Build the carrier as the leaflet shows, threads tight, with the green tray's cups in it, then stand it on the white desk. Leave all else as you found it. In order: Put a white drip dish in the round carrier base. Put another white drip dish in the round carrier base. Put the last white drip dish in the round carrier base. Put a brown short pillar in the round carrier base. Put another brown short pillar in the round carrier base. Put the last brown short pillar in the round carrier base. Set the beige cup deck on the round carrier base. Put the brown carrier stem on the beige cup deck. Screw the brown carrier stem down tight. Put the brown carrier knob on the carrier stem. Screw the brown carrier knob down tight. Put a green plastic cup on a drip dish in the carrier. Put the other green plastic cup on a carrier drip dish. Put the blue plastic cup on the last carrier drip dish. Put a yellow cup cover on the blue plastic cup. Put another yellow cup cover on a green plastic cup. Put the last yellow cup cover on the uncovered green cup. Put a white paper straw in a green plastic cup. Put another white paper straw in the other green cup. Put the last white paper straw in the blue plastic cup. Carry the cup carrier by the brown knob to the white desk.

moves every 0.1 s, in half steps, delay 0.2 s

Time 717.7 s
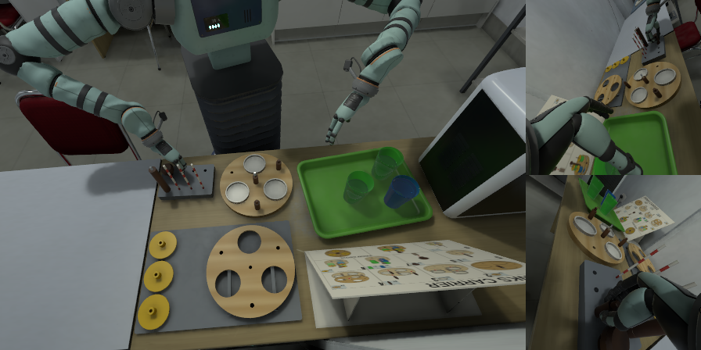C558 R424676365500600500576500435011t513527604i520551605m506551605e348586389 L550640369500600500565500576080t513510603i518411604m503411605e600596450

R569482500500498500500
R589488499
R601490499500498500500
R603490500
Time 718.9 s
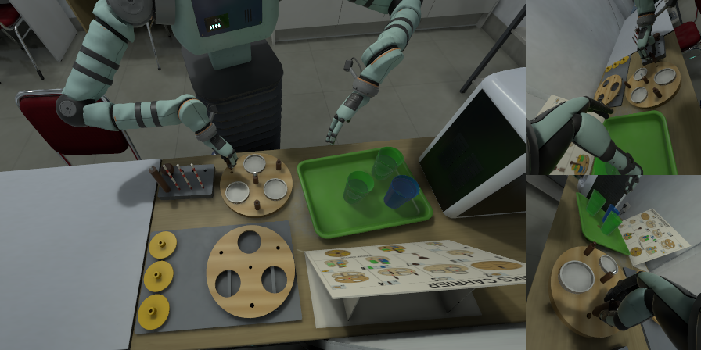C558 R468671364500600500578500437011t513527604i520551605m505550606e376616371 L551640369500600500565500576080t513510603i518411604m503411605e600596450

R498498502
R498506502498502502500
R498522502493500503500
R498526502493500503500
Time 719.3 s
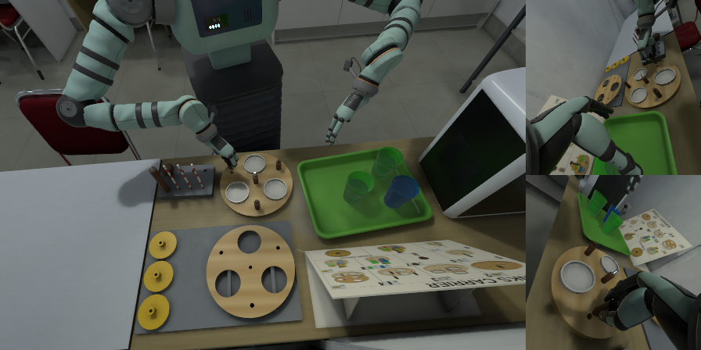C558 R468671364500600500578500438011t513527604i520551605m506550606e376616371 L551640369500600500565500576080t513510603i518411604m503411605e600596450

R500518502496500501500
R500512502
hold
hold
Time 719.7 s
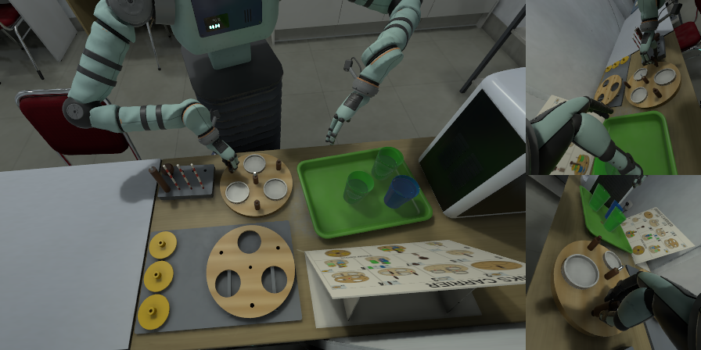C558 R468677364498600496578499437011t513527604i520551605m506550606e377620373 L551640369500600500565500576080t513510603i518411604m503411605e600596450

hold
R498506502
R498514502t500506499i500498500m500496499
Rt500502500i500499500m500499500
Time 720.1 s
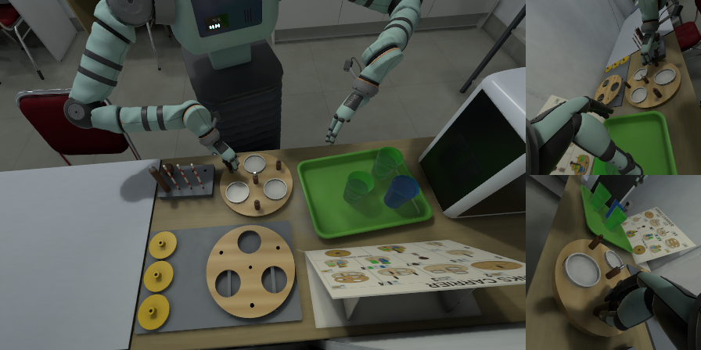C558 R468677364498600496578499437011t513527604i520551605m506550606e377620373 L551640369500600500565500576080t513510603i518411604m503411605e600596450

Rt500499500i500501500m500501500
Rm500501500
Rt500498500i500502500m500502500
Rt500498500i500503500m500502500
R500494500t500494500i500506500m500507499
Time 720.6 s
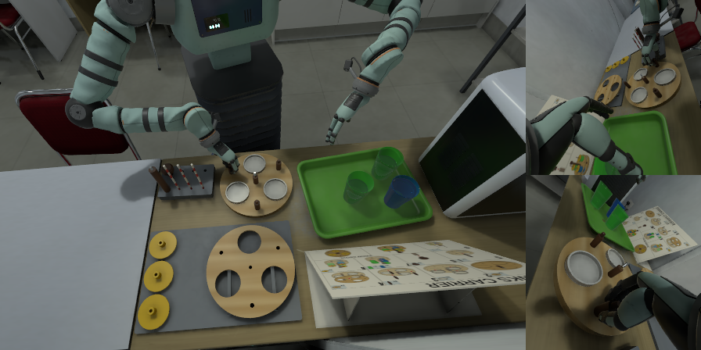C558 R467679364498600496578499437015t513525605i520553605m506553606e377621374 L551640369500600500565500576080t513510603i518411604m503411605e600596450

R500474502m500507499
R500454500t500499500i500501500m500502500
R501452494t500496500i500504500m500505500
R502458484500502500500t500491500i500510500m500509500e506476477
R510476459500506500500t500485500i500515500m500515500
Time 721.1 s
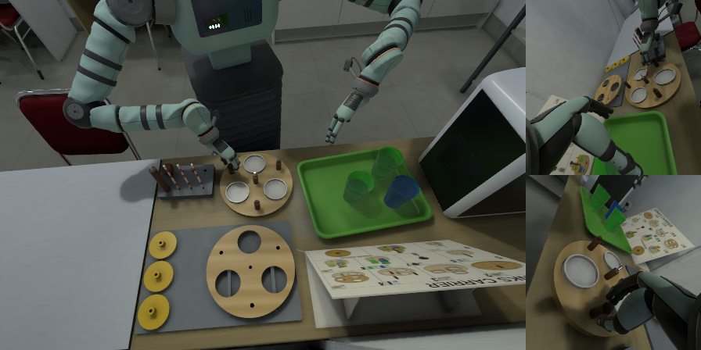C558 R468673364498600496578499437025t513521605i520557605m506558605e377618372 L551640369500600500565500576080t513510603i518411604m503411605e600596450

R518494434502510500500t500483500i500517500m500517500
R523504417502512498500t500487500i500513500
R526506409500512498500
R526506407500510498500
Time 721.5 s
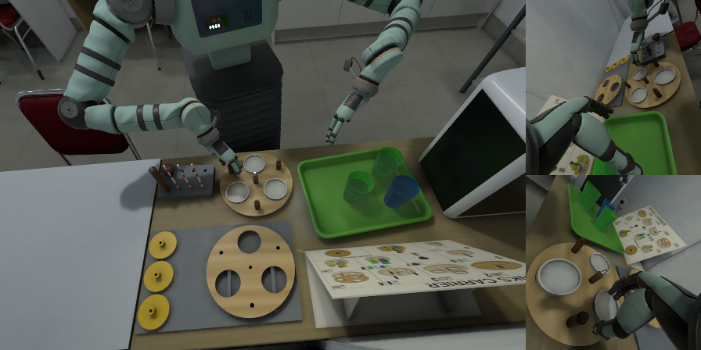C558 R470669355497600497575500434053t513507605i520572605m506573606e379615368 L551640369500600500565500576080t513510603i518411604m503411605e600596450

R529506405500510498500e545488470
R531506406498510500500
R530506408498510500500
R530506408500510498500
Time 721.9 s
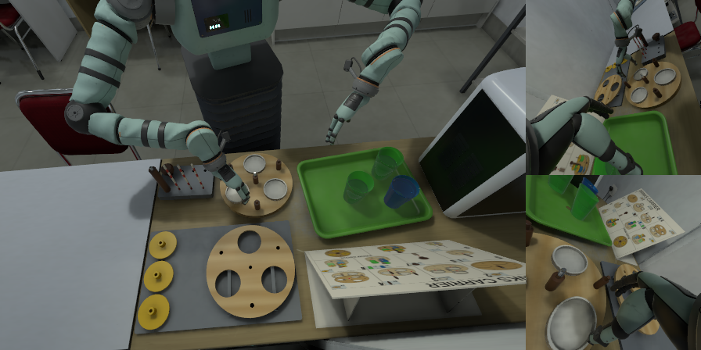C558 R476672334498600499569500428067t513499605i520580605m506579605e388613362 L551640369500600500565500576080t513510603i518411604m503411605e600596450

R532506408500510498500
R532506408498510498500
R530504408498510498500
R530504411498510498500
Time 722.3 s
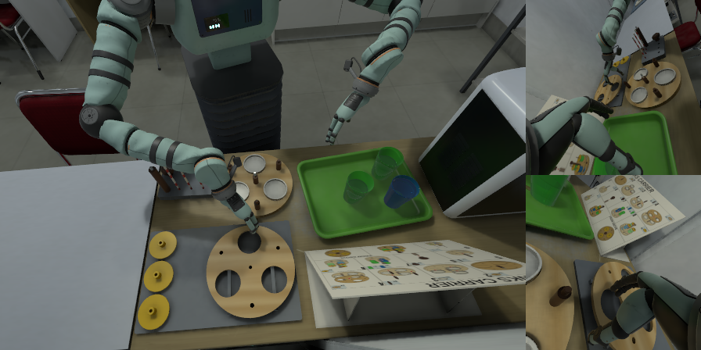C558 R484674310499600500563501422067t513499605i520580605m506579605e405612355 L551640369500600500565500576080t513510603i518411604m503411605e600596450

R529508419498510498500
R519514440498508500500
R511518465
R504512486496502499500
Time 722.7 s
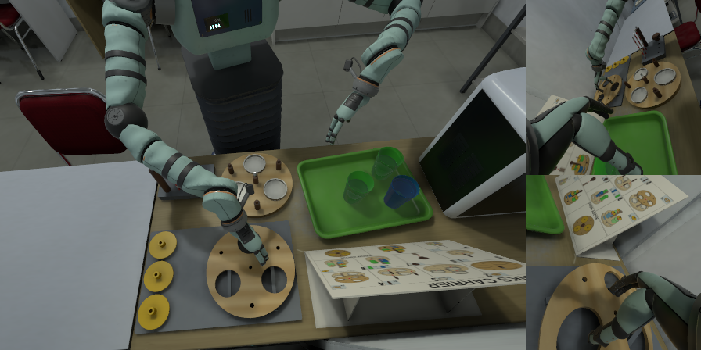C558 R491676291500600501557501418067t513499605i520580605m506579605e423610354 L551640369500600500565500576080t513510603i518411604m503411605e600596450

hold
hold
hold
R498498502500500500500
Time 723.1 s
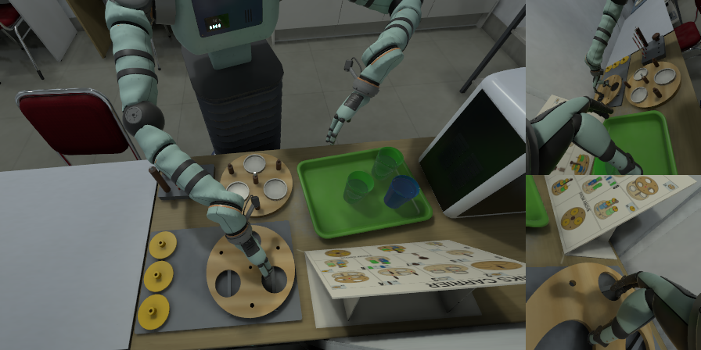C558 R492678288500600500556500417067t513499605i520580605m506579605e426610354 L551640369500600500565500576080t513510603i518411604m503411605e600596450

R498496502e499500494 L498494502e501504496
Re490506488 Le505508495
Re482516485 Le507512493
R498494502e478522483 Le509512493
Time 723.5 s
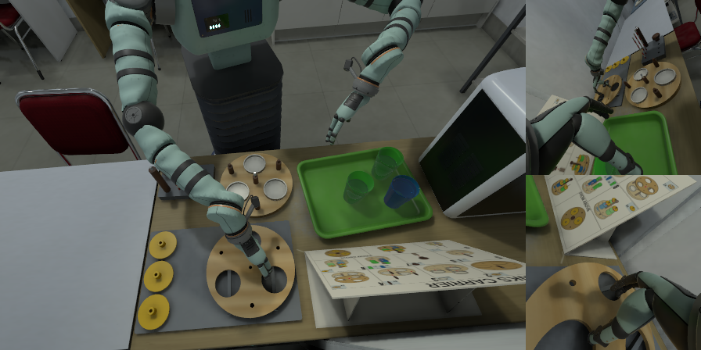C558 R492679288500600499556500417067t513499605i520580605m506579605e426610354 L551640369500600500565500576080t513510603i518411604m503411605e600596450

Re481524481 Le509514491
R500496502e484522483 L498496500e507514493
Re490516486 L498498502e505512493
R498498502 Le503506494
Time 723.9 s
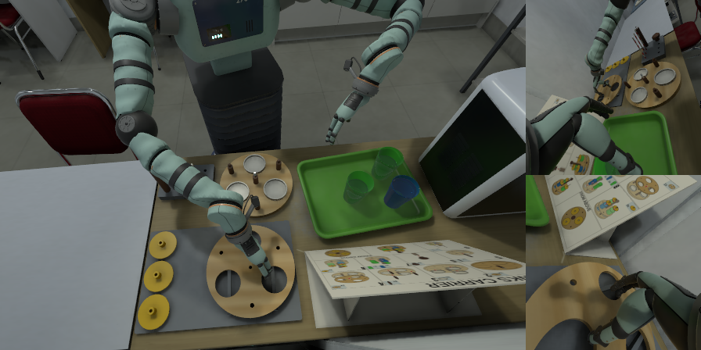C558 R492679288500600499556500417067t513499605i520580605m506579605e421615350 L551640369500600500565500576080t513510603i518411604m503411605e602599449

R498496502
hold
hold
hold
